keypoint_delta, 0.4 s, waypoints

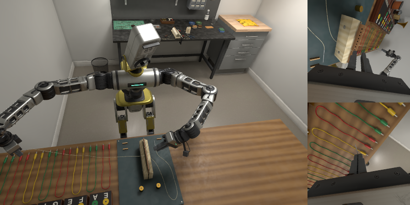R -634 847 408, 0 100 0, -81 0 59, 1. L 71 796 433, -75 64 -14, -60 -76 -23, 14. Base. Camera 1808, 5 72 69, 100 -7 0

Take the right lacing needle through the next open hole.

R610499498499500510500500491 L500514498500498488490493510 B500500500
